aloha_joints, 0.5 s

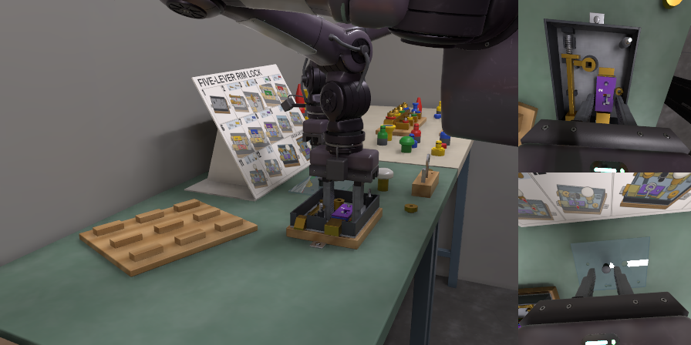R joints 96 19 -112 79 -72 9 -53, 538 -96 897, 0 0 -100, 38 -92 0, 34. L joints 99 26 -115 126 -68 -6 119, 321 77 888, 0 -1 -100, -93 -37 1, 39. Torso joints 745. Base. Camera -214 708 1208, 74 -61 -28, -64 -77 -2
[1.732, 0.457, -2.013, 2.197, -1.179, -0.096, 2.069, 0.35, 1.672, 0.340, -1.949, 1.379, -1.248, 0.154, -0.918, 0.31, 0.745, 0.000, 0.000, 0.000]

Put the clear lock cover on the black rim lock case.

[1.836, 0.534, -1.966, 2.254, -1.223, 0.016, 2.059, 0.35, 1.675, 0.356, -1.950, 1.391, -1.248, 0.151, -0.923, 0.31, 0.746, 0.000, 0.000, 0.000]
